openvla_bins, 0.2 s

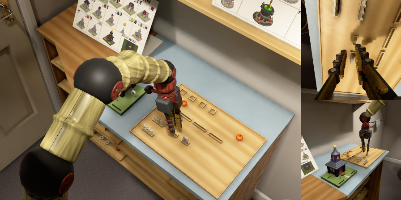R 88 98 1453, 17 68 71, 50 -68 53, 19. Base. Camera 1305, 0 -61 -80

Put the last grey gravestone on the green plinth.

147 138 123 128 147 144 37 128 128 128
